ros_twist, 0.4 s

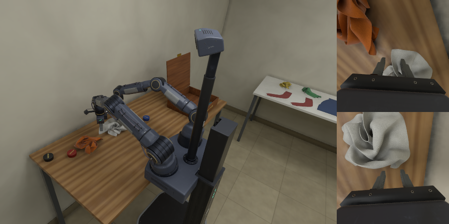R 673 -78 67, 11 0 -99, 99 0 11, 42. L 645 105 64, 0 0 -100, 78 -62 0, 42. Base. Camera -333 825 1006, 43 -71 -55, -81 -58 11

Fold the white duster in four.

right_twist: {linear: {x: 0.001, y: 0.002, z: -0.004}, angular: {x: 0.00, y: 0.00, z: 0.00}}
right_gripper: {position: 0.042}
left_twist: {linear: {x: 0.000, y: -0.001, z: -0.004}, angular: {x: 0.00, y: 0.01, z: -0.05}}
left_gripper: {position: 0.042}
cmd_vel: {linear: {x: 0.000, y: 0.000}, angular: {z: 0.000}}
